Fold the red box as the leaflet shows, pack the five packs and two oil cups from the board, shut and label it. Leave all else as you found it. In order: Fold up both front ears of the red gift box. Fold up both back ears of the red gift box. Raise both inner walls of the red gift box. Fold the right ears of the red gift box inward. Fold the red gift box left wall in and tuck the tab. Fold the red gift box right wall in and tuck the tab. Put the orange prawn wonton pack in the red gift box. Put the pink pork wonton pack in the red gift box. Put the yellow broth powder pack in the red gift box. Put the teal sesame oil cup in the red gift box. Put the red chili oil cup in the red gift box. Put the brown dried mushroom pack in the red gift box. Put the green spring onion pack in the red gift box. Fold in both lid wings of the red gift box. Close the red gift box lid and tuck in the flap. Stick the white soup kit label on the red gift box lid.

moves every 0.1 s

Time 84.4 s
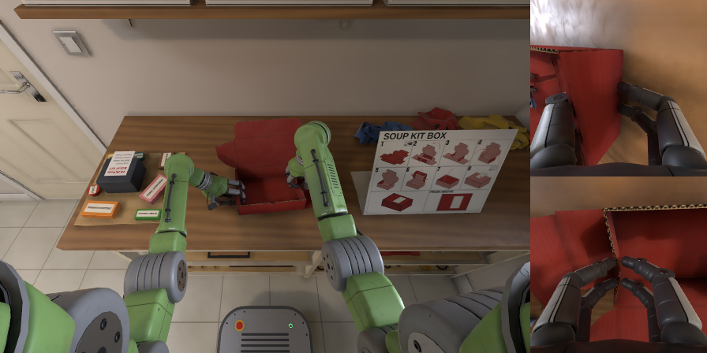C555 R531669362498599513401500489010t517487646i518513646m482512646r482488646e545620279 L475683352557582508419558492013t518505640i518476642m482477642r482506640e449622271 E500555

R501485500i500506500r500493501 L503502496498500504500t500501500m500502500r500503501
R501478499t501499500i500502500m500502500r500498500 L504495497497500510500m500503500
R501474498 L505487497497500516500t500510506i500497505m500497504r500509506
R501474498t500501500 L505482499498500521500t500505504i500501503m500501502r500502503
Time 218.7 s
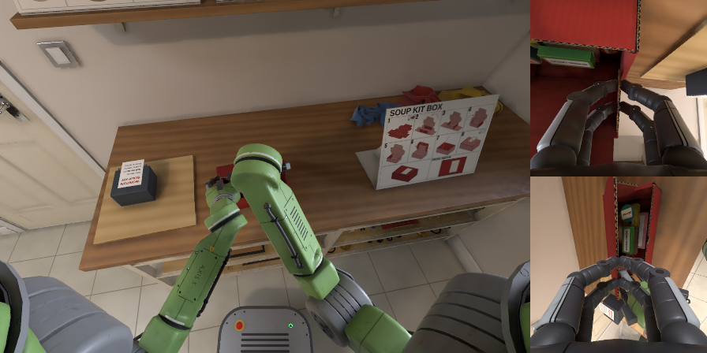C555 R489629341485581557520558421000t518494646i518507646m482506647r482494646e537626260 L466655350478557579405505470000t519508646i518494646m482493646r482507646e447628231 E500555

Rt500504498i500493497m500492496r500509497
Rt500504498i500493497m500491496r500510497
hold
Rt500505498
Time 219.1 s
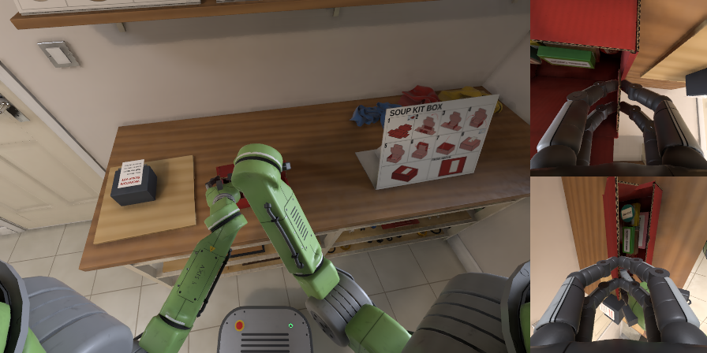C555 R489629341485581557520559422000t518494646i518506646m482505646r482495646e537626260 L466656350478557579405505470000t519508646i518494646m482493646r482507646e447628231 E500555

R500501500i500492497m500490496r500509496 Lt500495498i500506497m500508496r500491496
Ri500492497r500510496 Lt500500499i500501500m500501500r500499500
Rm500490496 Lt500501500i500499500m500499500r500501500
Rt500506498r500511496 Lt500501500i500499500m500499500r500501500
Rm500490496 Lt500501500i500498500m500498500r500502500
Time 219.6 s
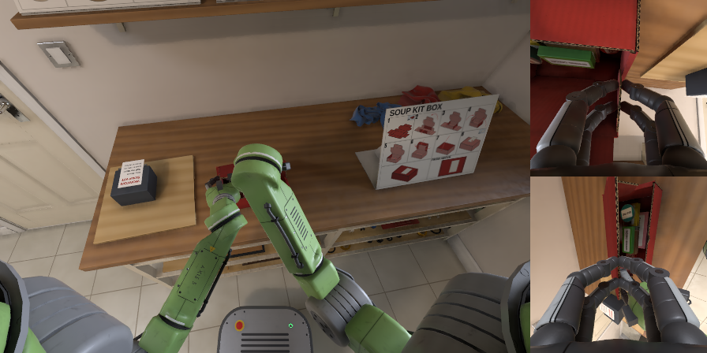C555 R489629341485581557520559422000t518494646i518506646m482505647r482495647e537626260 L466655350478557579405505470002t519510646i518492646m482491646r482509647e447628231 E500555

Lt500502500i500497500m500497500r500502500
Lt500507500i500492500m500493500r500508499
Lt500508499i500492500m500493500
Lt500507499
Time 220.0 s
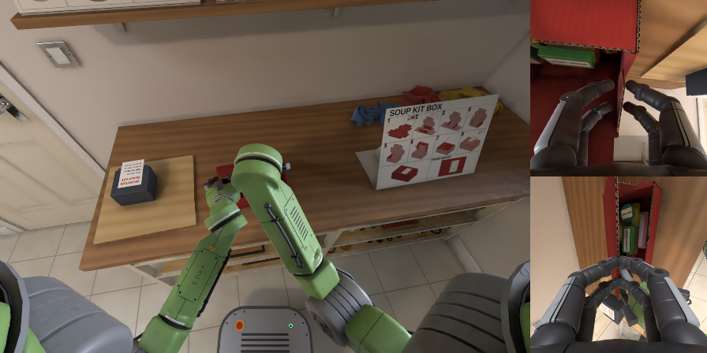C555 R489629341485581557520559422000t518494646i518506647m482505647r482495647e537626260 L466655350478557579405505470017t519518646i518485646m482485646r482516646e447628231 E500555

Lt500501500
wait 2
Lt500499500
hold
L501497495
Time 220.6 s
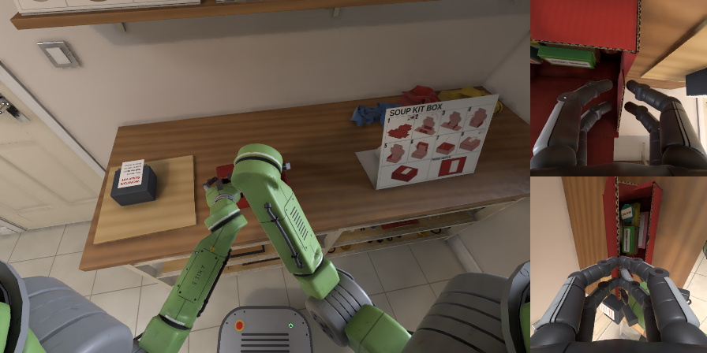C555 R489629341485581557520559422000t518494646i518506647m482505647r482494648e537626260 L466655350478557579405505470018t519518646i518483646m482483647r482517646e447628231 E500555

L504492487e494500493
L505489481e491498490
L506489480e491498490
L501492484500499500500
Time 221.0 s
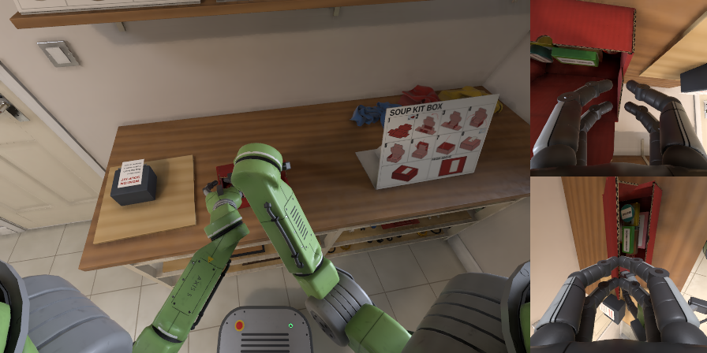C555 R489629341485581557520559422000t518494646i518506647m482505647r482494648e537626260 L468651343478557579405505470018t519518646i518483646m482483646r482517646e444627228 E500555

L493496490500496500500
L481497493499493500500
L470497493499489500500
L464496495495490499500t500506500i500493500m500493500r500507500
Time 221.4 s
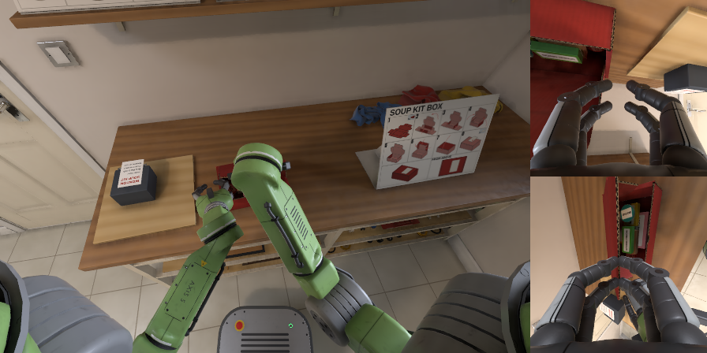C555 R489629341485581557520559422000t518494646i518506647m482505647r482494648e537626260 L458650340470558576409505460019t519518646i518483646m482483647r482518646e443626225 E500555

L465494501490493498500t500512500i500487500m500488500r500512500
L469492508482499496500t500516500i500483500m500483500r500516500
L475490517474506493500t500517500i500482500m500482500r500518500
L480489523470512490500t500517500i500482500m500482500r500518500
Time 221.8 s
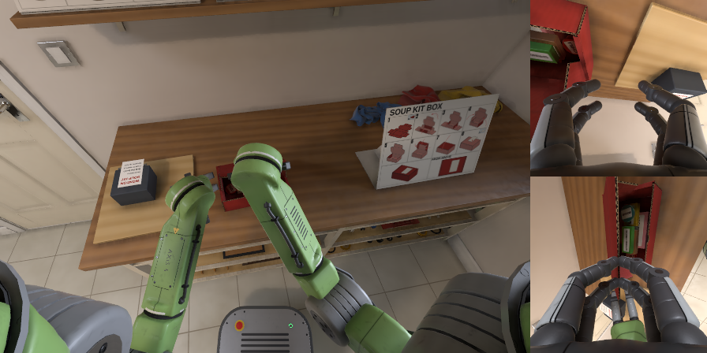C555 R489629341485581557520559422000t518494646i518506647m482505647r482495648e537626260 L446647344477579557408501461058t519538646i518464646m482464647r482536646e450623232 E500555

Rr500511495 L483487526471515489500t500513500i500486500m500486500r500514500
L486487527476518487500t500507500
L490488528483521483500
L494490530490523478500
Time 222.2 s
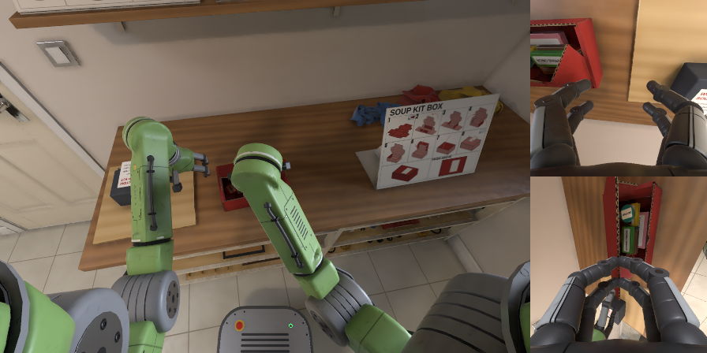C555 R488629341485581557520559422000t518494646i518506647m482505647r482494648e537626260 L442644353502594534402508482078t519547646i518453646m482453647r482547646e450612260 E500555

L498490531496524475500
L501491532500524473500
L505494533502524472500
L511499533503523473500
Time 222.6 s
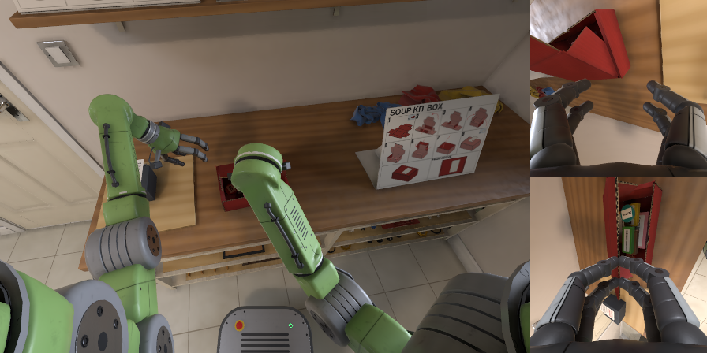C555 R489629341485581557520559422000t518494646i518506647m482505647r482494648e537626260 L443640367550584521414547518078t519547646i518453646m482453647r482547646e439603280 E500555

L521507533503522474500
L532516531504519477500
L541522528505516480500
L544526521504511485500
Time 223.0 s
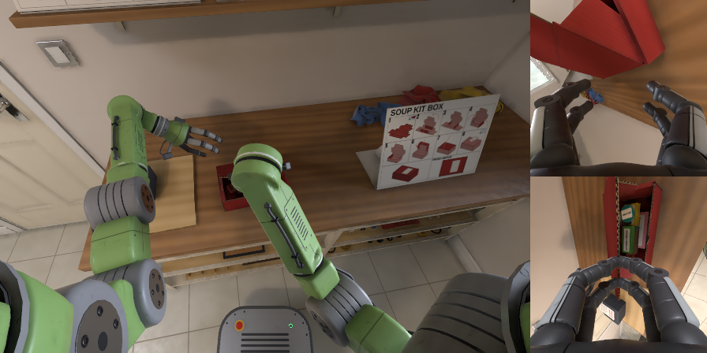C555 R489629341485581557520559422000t518495646i518505646m482504646r482495648e537626259 L457645379577563508440569542078t519547646i518453646m482453647r482547646e433599299 E500555

L542526514503506491500
L538526507502502496500
L535525502
Ri500491496r500512494 L531522498500499500500
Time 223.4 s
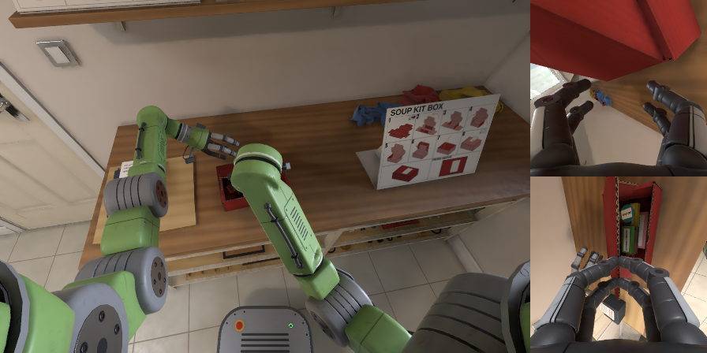C555 R489629341485581557520559422000t518494646i518506646m482505647r482494648e537626259 L470655383581558506446571546078t519547646i518453646m482453647r482547646e437602305 E500555

Ri500492496 L525517495
Rr500513494 L517510494
L510506494
L505502495
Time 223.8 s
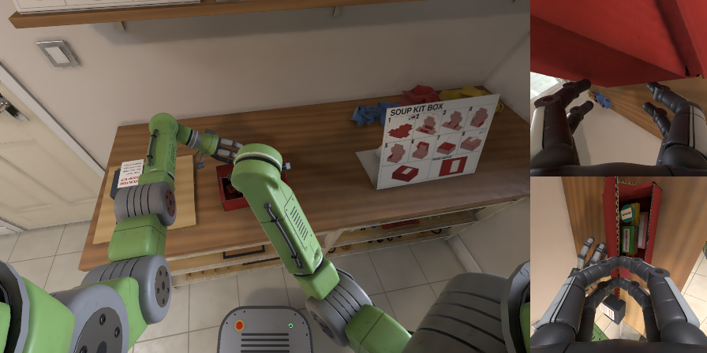C555 R489629341485581557520559422000t518494646i518506646m482505647r482493648e537626259 L476659381581558506446571545078t519547646i518453646m482453647r482547646e440607303 E500555

hold
hold
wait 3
L501500499
hold
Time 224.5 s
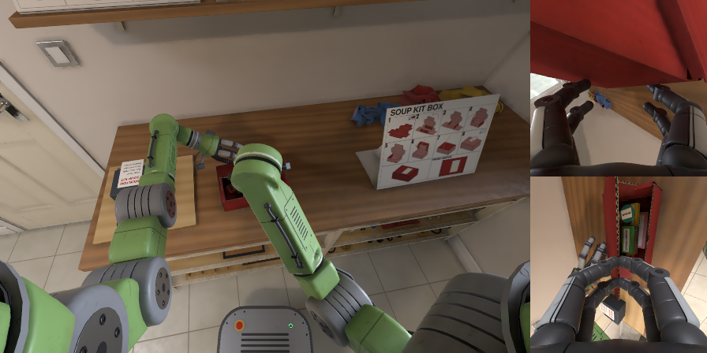C555 R489629341485581557520559422000t518494646i518506646m482505647r482493648e537626259 L476659381581558506446571545079t519547646i518453646m482453647r482547646e440607302 E500555

L501500499
hold
hold
R502504497e505497494 Le500492503
R502508495e507500491
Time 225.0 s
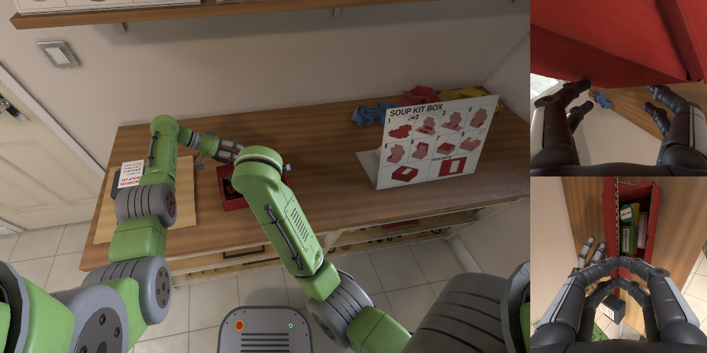C555 R489630341485581557520559421000t518494646i518506646m482504647r482493648e538626259 L477660381581558506446571545079t519547646i518453646m482453647r482547646e441607302 E500555

R503514492e509506489 Le500495502
R503520491
R503523493500500500500
R502523495
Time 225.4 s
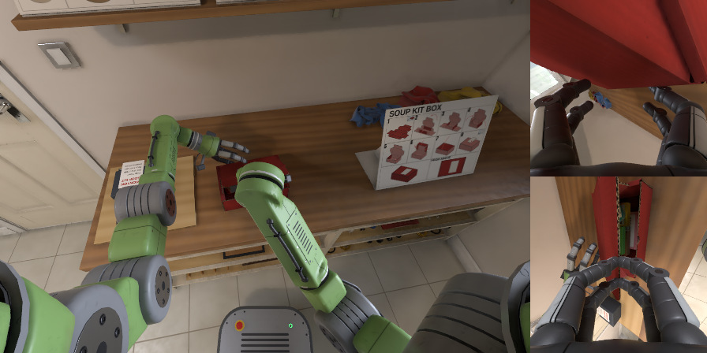C555 R490638337485581557520559422000t518495646i518505646m482504646r482497647e541629255 L476660381581558507446571546081t518550646i518453646m482453647r482547646e440607303 E500555

R501525498
R500525501r500509496 Lt501496500
R499526503 Lt501494501
R499526505501500500500 Lt502491501
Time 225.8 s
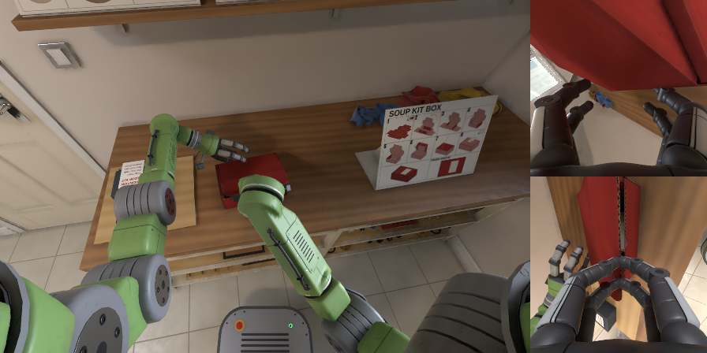C555 R490646337485581556521559422000t518497645i518506646m482506647r482498646e544632251 L476659382581558507446570547087t517556646i518453646m482453647r482547646e440606304 E500555

R497526508504500501500 L502506496t502488501
R497525511507500501500 L502508496t503486501
R496522511510501502500t500504498i500490496m500487495r500508496 L502509495498500499500t503486500
R497519511512501503500t500506497i500489495m500485493r500511495 L503509494499501499500t502489500
